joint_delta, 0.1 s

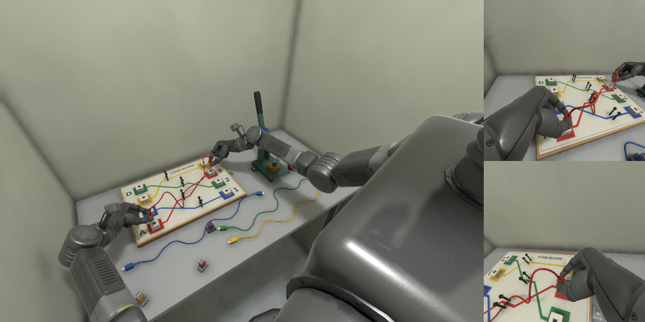R joints 40 14 -10 51 58 -48 12, 658 -176 82, 10 74 -66, 98 -19 -7, 3, tips 15 33 124, 16 57 126, 7 44 66, -10 42 59, -21 41 54. L joints 30 12 -3 65 64 -63 -7, 573 142 79, -10 -72 -68, -99 16 -2, 1, tips 15 -36 125, 16 -59 125, 7 -45 63, -11 -43 56, -22 -42 51. Torso joints 347. Base. Camera 45 233 674, 56 -53 -63, -68 -73 1

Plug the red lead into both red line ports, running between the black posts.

R502495506485515503486497t501506498i501495498m500500500r500499500l500500500 L499495504492510501495499t502488496i502512496m500500500r500501500l500500500
